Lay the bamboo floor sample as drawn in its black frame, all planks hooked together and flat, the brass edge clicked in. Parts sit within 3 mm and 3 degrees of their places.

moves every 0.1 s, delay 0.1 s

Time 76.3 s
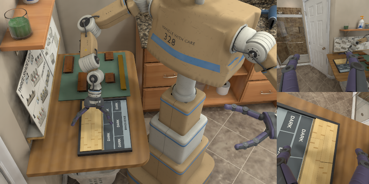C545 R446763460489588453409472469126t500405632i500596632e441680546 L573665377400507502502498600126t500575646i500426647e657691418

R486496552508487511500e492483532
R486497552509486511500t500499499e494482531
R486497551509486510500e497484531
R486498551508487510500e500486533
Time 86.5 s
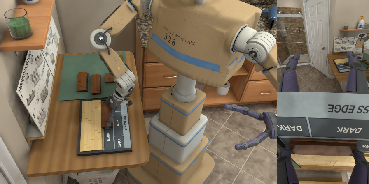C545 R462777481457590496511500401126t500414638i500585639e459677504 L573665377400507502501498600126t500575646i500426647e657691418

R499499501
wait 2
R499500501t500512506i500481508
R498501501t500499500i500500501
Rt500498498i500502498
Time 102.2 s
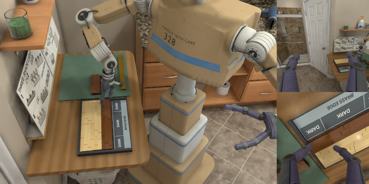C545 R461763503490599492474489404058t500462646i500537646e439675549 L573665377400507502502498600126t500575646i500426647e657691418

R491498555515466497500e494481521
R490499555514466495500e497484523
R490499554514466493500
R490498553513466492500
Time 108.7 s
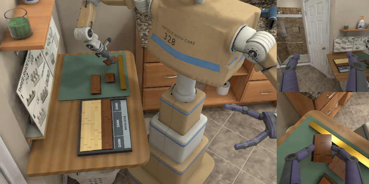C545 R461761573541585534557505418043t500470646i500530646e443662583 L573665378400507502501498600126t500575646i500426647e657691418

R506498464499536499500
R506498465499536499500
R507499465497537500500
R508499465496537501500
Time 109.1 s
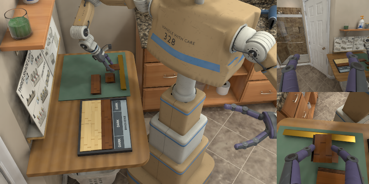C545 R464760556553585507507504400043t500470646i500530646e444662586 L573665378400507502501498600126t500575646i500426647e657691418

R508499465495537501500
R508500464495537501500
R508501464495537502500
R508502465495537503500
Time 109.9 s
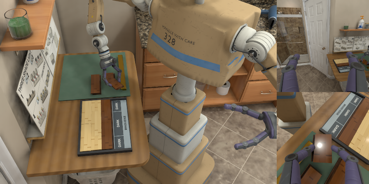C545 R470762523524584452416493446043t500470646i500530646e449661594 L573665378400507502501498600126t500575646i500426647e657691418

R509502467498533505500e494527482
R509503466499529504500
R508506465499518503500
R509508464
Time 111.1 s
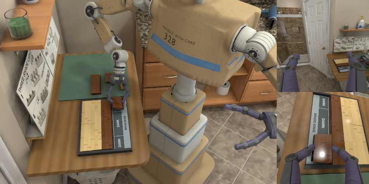C545 R475766498494583445401486490043t500470646i500530646e446680576 L573665378400507502501498600126t500575646i500426647e657691418

hold
hold
hold
R500499502
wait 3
R498504503
R496508505
R495510505500499501500
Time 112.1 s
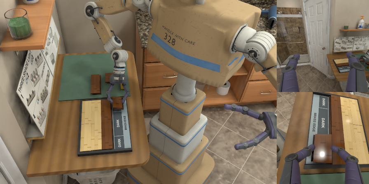C545 R474768498494584445402486489043t500470646i500530646e446681577 L573665377400507502501498600126t500575646i500426647e657691418

R496509505
R497506506
R498503506
R499502504
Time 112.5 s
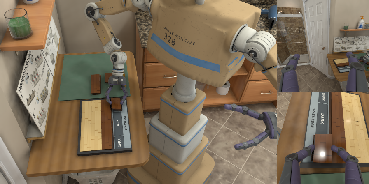C545 R473771500494584445402485489043t500470646i500530646e447681577 L573665378400507502501498600126t500575646i500426647e657691418

R500502503
hold
hold
hold
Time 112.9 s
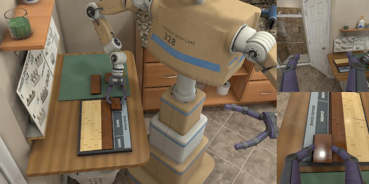C545 R472772501494584445402485489043t500470646i500530646e447681577 L573665378400507502501498600126t500575646i500426647e657691418

Rt500512497i500481495
Rt500499500i500499500
Rt500498500i500502500
Rt500497500i500504500
Rt500497500i500504500
hold
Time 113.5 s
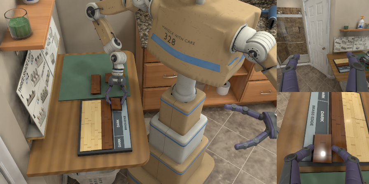C545 R472772501494584445402485489050t500467646i500533646e447681577 L573665378400507502501498600126t500575646i500426647e657691418

hold
Rt500499500
hold
R501498501
R498498501
R494499500
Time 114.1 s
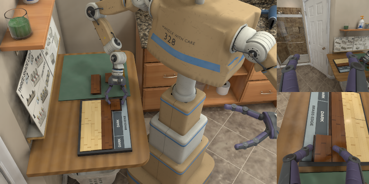C545 R473772501494584445402485489054t500464646i500535646e447681577 L573665378400507502501498600126t500575646i500426647e657691418

R493499500
R496499500
R498499501
hold
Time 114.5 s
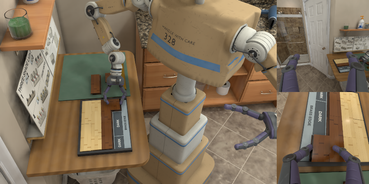C545 R470772500494584445402486489054t500464646i500535646e446680578 L573665378400507502501498600126t500575646i500426647e657691418

hold
hold
R501492501t500498500i500502500
R500484503501500500500t500497500
R492479513502500498500t500498500i500502500
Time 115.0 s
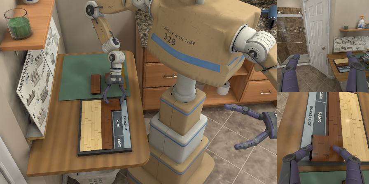C545 R470769501494584446402485489057t500462646i500536646e446678579 L573665378400507502501498600126t500575646i500426647e657691418

R483479526504500495500
R475485536505500493500
R471493541506501492500
R468496543507501491500
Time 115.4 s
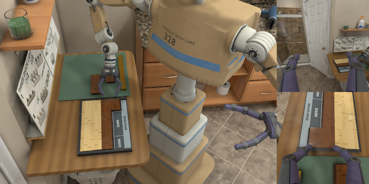C545 R461763514501587451401494489059t500462646i500537646e447665589 L573665378400507502502498600126t500575646i500426647e657691418

R468498542507500491500
R468501542505500493500
R470504541504500496500
R474507537
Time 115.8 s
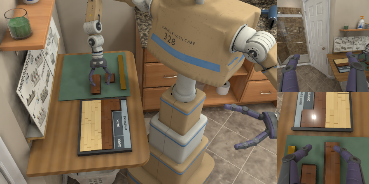C545 R447764531509590458401505489059t500462646i500537646e450657595 L573665378400507502502498600126t500575646i500426647e657691418

R478509531
R485507521500500500500
R492504512
R497502506
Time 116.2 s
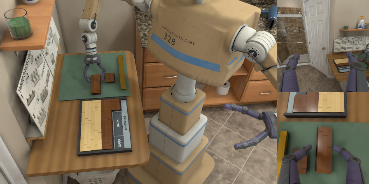C545 R440767541510591459401506489059t500462646i500537646e450657596 L573665378400507502502498600126t500575646i500426647e657691418

R499500503
hold
R500499501
hold
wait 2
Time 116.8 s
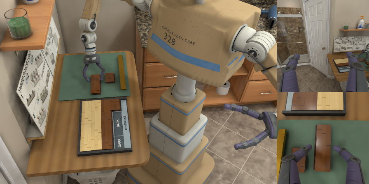C545 R440768541510591459401505489059t500462646i500537646e450657596 L573665378400507502501498600126t500575646i500426647e657691418

hold
R501499500
hold
R501499500
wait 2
R501503500
R501508500
R501512500
R501513500
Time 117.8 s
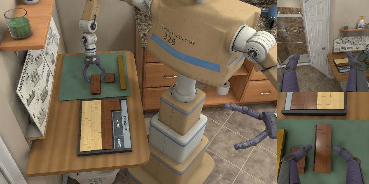C545 R440770541510591459401506489059t500462646i500537646e449659595 L573665378400507502501498600126t500575646i500426647e657691418

R500511501
R501508501
R501504501500500501500
R501500500
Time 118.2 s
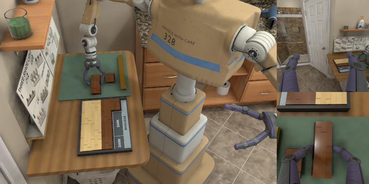C545 R440775541510591459401506489059t500462646i500537646e448662593 L573665378400507502501498600126t500575646i500426647e657691418

hold
hold
Rt500512500i500488500
hold
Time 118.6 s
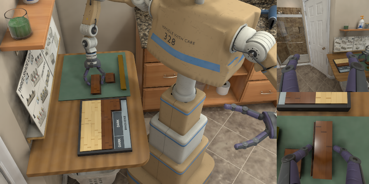C545 R440775541509591459401505489054t500464646i500535646e448662593 L573665378400507502501498600126t500575646i500426647e657691418

Rt500512500i500488500
Rt500506498i500489497
Rt500514495i500475492
Rt500522492i500465486
hold
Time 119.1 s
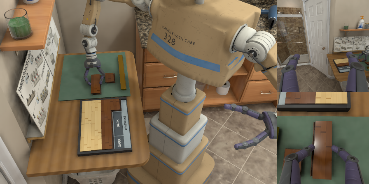C545 R440775541509591459401505488043t500470646i500530646e448662593 L573665378400507502501498600126t500575646i500426647e657691418

Rt500525492i500464486
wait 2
R500491501
R501482500
R504474494
R508472486
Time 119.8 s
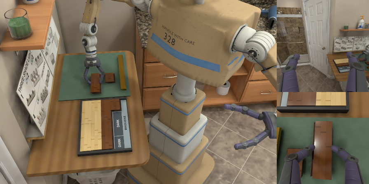C545 R440770541509591459401505489043t500470646i500530646e450658596 L573665378400507502501498600126t500575646i500426647e657691418

R514480474499500502500
R521489463499500504500
R525495455499500504500
R526497452499500504500e486517475
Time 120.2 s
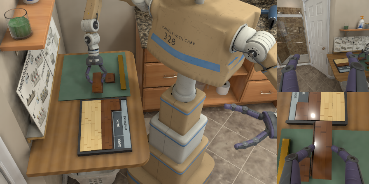C545 R447764529506591458401501489043t500470646i500530646e448659594 L573665378400507502501498600126t500575646i500426647e657691418

R526498451499500504500e485520470
R525498453500500504500
R527499453500500504500
R526497453499500504500
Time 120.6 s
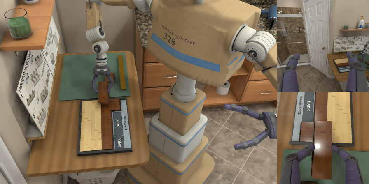C545 R457763508501591458401495489043t500470646i500530646e442668579 L573665378400507502501498600126t500575646i500426647e657691418

R527498452499500504500
R525498454499500505500
R523499458500500504500e504530453
R521500462500500503500e516542467
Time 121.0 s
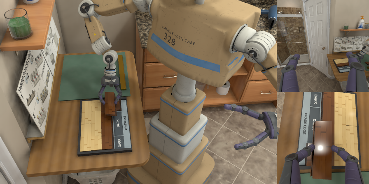C545 R468763488495590457401489489043t500470646i500530646e441680559 L573665377400507502501498600126t500575646i500426647e657691418

R520503466500500502500e524547475
R519506467e524539473
R517507470499500501500e521528474
R512505480e514516482
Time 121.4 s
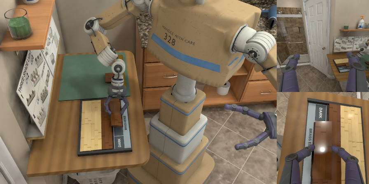C545 R476765472493590457401487489043t500470646i500530646e451696548 L573665378400507502501498600126t500575646i500426647e657691418

R506503490e509510491
R503501496e507507496
Re505506499
Re505505501
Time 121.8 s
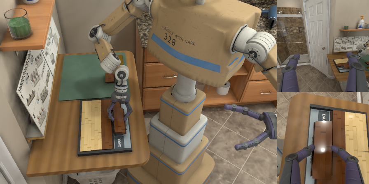C545 R479767468492590457402486489043t500470646i500530646e453699546 L573665377400507502501498600126t500575646i500426647e657691418

R500499501e505505501
Re505505502
hold
hold
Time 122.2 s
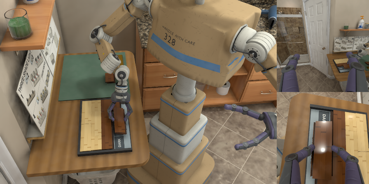C545 R479767468492590457402486489043t500470646i500530646e455700547 L573665377400507502501498600126t500575646i500426647e657691418

hold
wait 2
R499498502
hold
hold
